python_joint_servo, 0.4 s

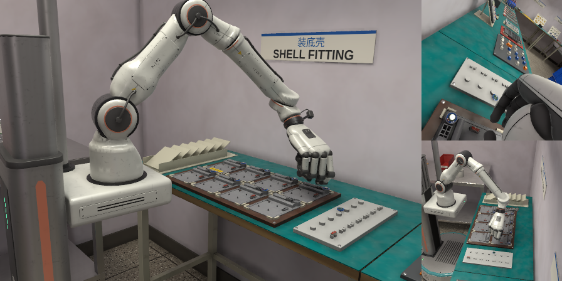R joints 14 33 99 -65 61 97, 612 -269 48, 0 0 -100, -8 -100 0, 6, tips 25 46 154, 25 86 156, 9 62 104, -14 57 93, -31 55 85. Torso joints 484. Base. Camera -341 -998 456, 58 78 -23, 81 -59 2
arm.servo_j([0.243, 0.580, 1.731, -1.140, 1.068, 1.695])
arm.gripper.move(0.006)
arm.move_thumb(0.025, 0.046, 0.154)
arm.move_index(0.025, 0.086, 0.156)
arm.move_middle(0.009, 0.062, 0.104)
arm.move_ring(-0.014, 0.057, 0.093)
arm.move_little(-0.031, 0.055, 0.085)
torso.move(0.484)
base.move(0.000, 0.000, 0.000)

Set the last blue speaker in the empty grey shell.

arm.servo_j([0.343, 0.682, 1.550, -1.104, 1.263, 1.684])
arm.move_thumb(0.024, 0.046, 0.155)
arm.move_index(0.025, 0.087, 0.157)
arm.move_middle(0.009, 0.062, 0.105)
arm.move_ring(-0.014, 0.057, 0.094)
arm.move_little(-0.030, 0.055, 0.085)
